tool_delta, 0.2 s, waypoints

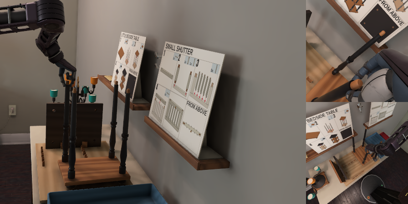R -345 291 1436, -1 100 1, 89 1 45, 5, tips 12 28 104, 14 54 105, 5 37 57, -8 34 52, -17 33 46. Base. Camera 707, 2 23 97, 100 -9 0

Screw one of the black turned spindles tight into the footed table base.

R500502500499500558495t502511497i501489497m500500498r500500498l500500499 B500500500
